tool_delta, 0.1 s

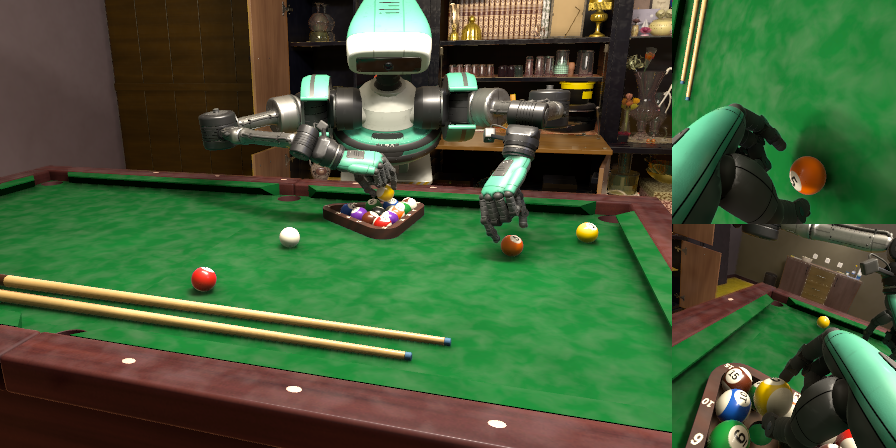R 107 318 1329, 45 85 29, 89 -38 -26, 22, tips 15 21 124, 15 71 125, 7 45 63, -10 42 56, -22 42 51. L 329 340 1063, 30 95 -7, 85 -24 47, 37, tips 15 -11 124, 15 -82 125, 6 -44 74, -10 -40 66, -21 -39 60. Base. Camera 396, -1 29 96, 100 2 0

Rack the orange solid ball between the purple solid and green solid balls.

R498497503500500500484t501514498i502486497m500500500r500499500l500500500 L502499505500500500496t500495500i500505500m500500499r500500500l500500500 B500500500
